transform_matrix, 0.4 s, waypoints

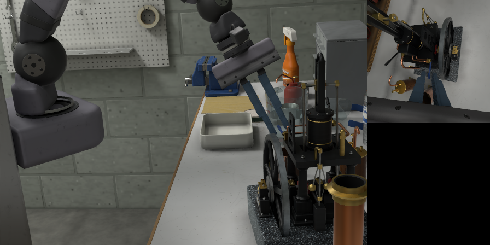R 400 -337 201, 19 -43 -88, -73 54 -42, 18. Camera -347 -1054 566, 55 77 -32, 80 -60 -7
matrix: -0.653 -0.733 0.189 0.400 -0.726 0.536 -0.430 -0.337 0.213 -0.418 -0.883 0.201; gripper: 0.018

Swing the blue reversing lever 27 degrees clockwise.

gripper: 0.000
